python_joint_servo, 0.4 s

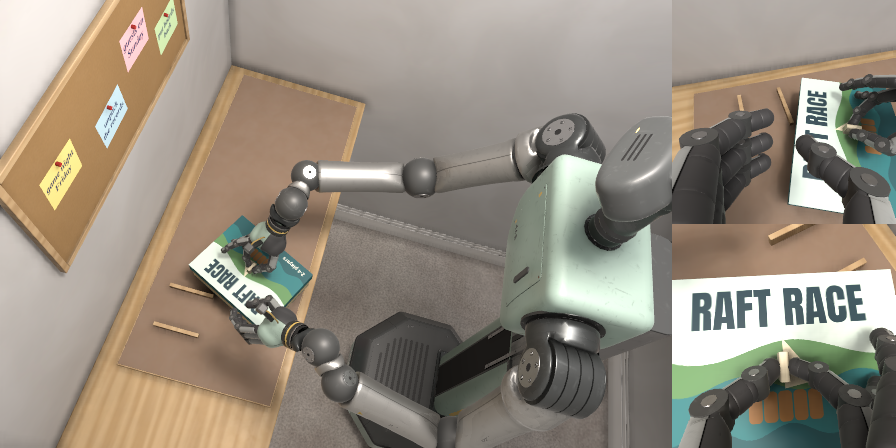R joints 39 3 -24 60 -62 -51 109, 662 17 117, 27 41 -87, 90 -44 7, 4, tips 0 -11 145, 23 80 145, 0 10 146, -23 84 143. L joints 4 15 -4 111 -36 -49 123, 630 168 215, 77 -28 -57, -35 -94 0, 20, tips 0 20 145, 23 -18 147, 0 -18 147, -23 -18 146. Torso joints 934. Base. Camera 505 504 1408, -1 -46 -89, -96 -24 14
right.servo_j([0.682, 0.045, -0.411, 1.053, -1.077, -0.898, 1.907])
right.gripper.move(0.004)
right.move_thumb(0.000, -0.011, 0.145)
right.move_index(0.023, 0.080, 0.145)
right.move_middle(0.000, 0.010, 0.146)
right.move_ring(-0.023, 0.084, 0.143)
left.servo_j([0.068, 0.270, -0.071, 1.935, -0.632, -0.862, 2.139])
left.gripper.move(0.020)
left.move_thumb(0.000, 0.020, 0.145)
left.move_index(0.023, -0.018, 0.147)
left.move_middle(0.000, -0.018, 0.147)
left.move_ring(-0.023, -0.018, 0.146)
torso.move(0.934)
base.move(0.000, 0.000, 0.000)

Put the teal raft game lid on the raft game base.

right.servo_j([0.680, 0.043, -0.414, 1.053, -1.066, -0.900, 1.908])
right.gripper.move(0.000)
right.move_thumb(0.000, -0.004, 0.141)
right.move_index(0.023, 0.080, 0.144)
right.move_middle(0.000, -0.001, 0.141)
right.move_ring(-0.023, 0.088, 0.139)
left.gripper.move(0.019)
left.move_thumb(0.000, 0.019, 0.145)
